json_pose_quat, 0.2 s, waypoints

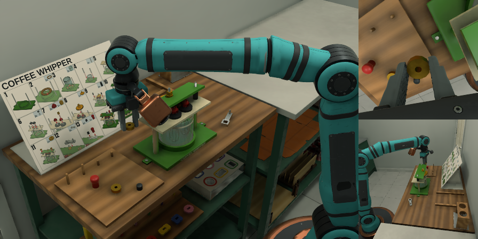R 510 511 159, 0 1 -100, -9 -100 -1, 29. Base. Camera -349 951 847, 66 -48 -58, -58 -81 0
{"arm": {"position": [0.510, 0.511, 0.159], "rotation": [0.003, -0.999, 0.043, 0.000], "gripper": 0.029}, "base": [0.000, 0.000, 0.000]}

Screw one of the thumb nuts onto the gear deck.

{"arm": {"position": [0.508, 0.484, 0.209], "rotation": [0.003, -0.999, -0.040, 0.000], "gripper": 0.018}}
